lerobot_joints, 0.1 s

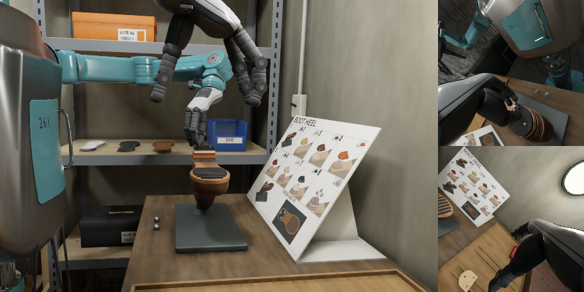R joints 68 72 -26 135 -102 102 -128, 388 -310 318, 0 0 -100, 100 0 0, 96, tips 15 -12 123, 21 106 124, 4 106 125. L joints 97 33 -90 83 127 -81 -76, 452 102 204, 0 -1 -100, 56 83 -1, 20, tips 15 -29 124, 24 -64 125, 6 -64 125. Torso joints 344. Base. Camera 308 -702 314, 24 96 -15, 97 -24 2
{"right_j1.pos": 68.1, "right_j2.pos": 71.7, "right_j3.pos": -26.2, "right_j4.pos": 135.1, "right_j5.pos": -101.5, "right_j6.pos": 102.0, "right_j7.pos": -128.1, "right_grip.pos": 100, "right_thumb_x.pos": 15.0, "right_thumb_y.pos": -12.0, "right_thumb_z.pos": 123.1, "right_index_x.pos": 21.2, "right_index_y.pos": 105.6, "right_index_z.pos": 124.3, "right_middle_x.pos": 4.0, "right_middle_y.pos": 106.3, "right_middle_z.pos": 125.3, "left_j1.pos": 97.5, "left_j2.pos": 32.7, "left_j3.pos": -89.8, "left_j4.pos": 83.4, "left_j5.pos": 127.4, "left_j6.pos": -80.8, "left_j7.pos": -75.8, "left_grip.pos": 20, "left_thumb_x.pos": 14.8, "left_thumb_y.pos": -29.5, "left_thumb_z.pos": 124.1, "left_index_x.pos": 23.8, "left_index_y.pos": -63.9, "left_index_z.pos": 125.3, "left_middle_x.pos": 6.2, "left_middle_y.pos": -64.4, "left_middle_z.pos": 124.9, "t1.pos": 343.8, "forward.pos": 0.0, "left.pos": 0.0, "turn_left.pos": 0.0}

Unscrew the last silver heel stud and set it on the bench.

{"right_j1.pos": 68.1, "right_j2.pos": 71.7, "right_j3.pos": -26.1, "right_j4.pos": 135.2, "right_j5.pos": -101.5, "right_j6.pos": 102.0, "right_j7.pos": -128.0, "right_grip.pos": 100, "right_thumb_x.pos": 15.0, "right_thumb_y.pos": -12.0, "right_thumb_z.pos": 123.1, "right_index_x.pos": 21.2, "right_index_y.pos": 105.6, "right_index_z.pos": 124.3, "right_middle_x.pos": 4.0, "right_middle_y.pos": 106.3, "right_middle_z.pos": 125.3, "left_j1.pos": 96.8, "left_j2.pos": 25.3, "left_j3.pos": -89.0, "left_j4.pos": 74.5, "left_j5.pos": 127.4, "left_j6.pos": -94.0, "left_j7.pos": -92.5, "left_grip.pos": 12, "left_thumb_x.pos": 14.8, "left_thumb_y.pos": -33.5, "left_thumb_z.pos": 124.1, "left_index_x.pos": 23.8, "left_index_y.pos": -58.9, "left_index_z.pos": 125.3, "left_middle_x.pos": 6.2, "left_middle_y.pos": -60.4, "left_middle_z.pos": 124.9, "t1.pos": 343.8, "forward.pos": 0.0, "left.pos": 0.0, "turn_left.pos": 0.0}
